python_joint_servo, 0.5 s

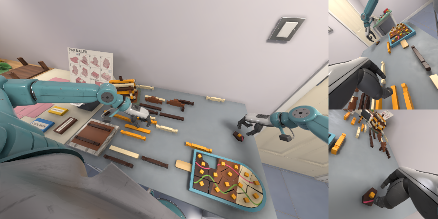R joints 85 24 -95 49 119 -50 -56, 631 -144 64, 0 0 -100, 40 92 0, 18, tips 16 24 125, 15 70 125, 7 44 74. L joints 108 92 -122 129 89 -38 -21, 357 303 101, 0 -1 -100, -61 79 0, 19, tips 15 -23 125, 15 -70 126, 6 -44 74. Torso joints 295. Base. Head 32 46. Camera 141 43 551, 59 37 -72, 53 -85 0
right.servo_j([1.492, 0.418, -1.652, 0.854, 2.070, -0.872, -0.970])
right.gripper.move(0.018)
right.move_thumb(0.016, 0.024, 0.125)
right.move_index(0.015, 0.070, 0.125)
right.move_middle(0.007, 0.044, 0.074)
left.servo_j([1.881, 1.609, -2.127, 2.258, 1.546, -0.662, -0.361])
left.gripper.move(0.019)
left.move_thumb(0.015, -0.023, 0.125)
left.move_index(0.015, -0.070, 0.126)
left.move_middle(0.006, -0.044, 0.074)
torso.move(0.295)
base.move(0.000, 0.000, 0.000)
head.move(0.558, 0.807)

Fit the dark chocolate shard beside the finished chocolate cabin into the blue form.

right.servo_j([1.490, 0.415, -1.651, 0.848, 2.071, -0.872, -0.973])
left.servo_j([1.930, 1.791, -2.094, 1.861, 1.989, -0.867, -1.002])
